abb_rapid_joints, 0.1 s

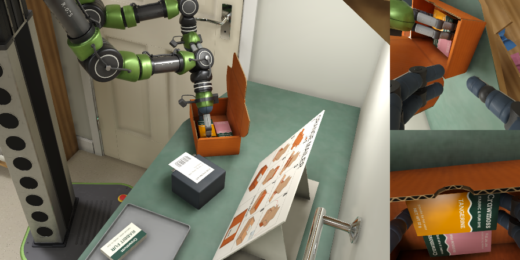R joints -32 16 64 -38 -94 -60, 510 -38 35, 10 2 -99, -11 99 0, 89, tips 0 -54 146, 12 52 147, -12 52 147. L joints 10 -3 101 10 -96 -77, 488 168 145, 29 -71 -64, -24 60 -76, 25, tips 0 22 145, 12 -20 146, -12 -20 146. Torso joints 745. Base. Camera 437 -1145 908, 2 78 -62, 100 -1 2
T_ROB_R: MoveAbsJ [-32.1,15.9,63.8,-37.7,-93.7,-59.8], vmax, fine, tool0;
T_ROB_R: g_MoveTo 89.5;
T_ROB_R: Set_thumb [0.0,-54.1,145.5];
T_ROB_R: Set_index [11.5,52.4,146.5];
T_ROB_R: Set_middle [-11.5,52.5,146.7];
T_ROB_L: MoveAbsJ [9.9,-2.8,101.5,9.6,-96.1,-76.8], vmax, fine, tool0;
T_ROB_L: g_MoveTo 25.2;
T_ROB_L: Set_thumb [0.0,22.0,145.4];
T_ROB_L: Set_index [11.5,-20.2,146.2];
T_ROB_L: Set_middle [-11.5,-20.5,146.2];
Set_torso [744.9];
Set_base [0.0,0.0,0.0];

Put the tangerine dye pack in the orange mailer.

T_ROB_R: MoveAbsJ [-32.1,16.5,60.9,-37.6,-91.8,-58.3], vmax, fine, tool0;
T_ROB_R: g_MoveTo 75.0;
T_ROB_R: Set_thumb [0.0,-41.8,146.1];
T_ROB_R: Set_index [11.5,42.2,147.1];
T_ROB_R: Set_middle [-11.5,43.4,147.3];
T_ROB_L: MoveAbsJ [9.9,-2.8,101.4,9.6,-96.2,-76.8], vmax, fine, tool0;
T_ROB_L: g_MoveTo 25.6;
T_ROB_L: Set_thumb [0.0,21.7,145.3];
T_ROB_L: Set_index [11.5,-19.9,146.1];
Set_base [0.0,-0.1,0.0];
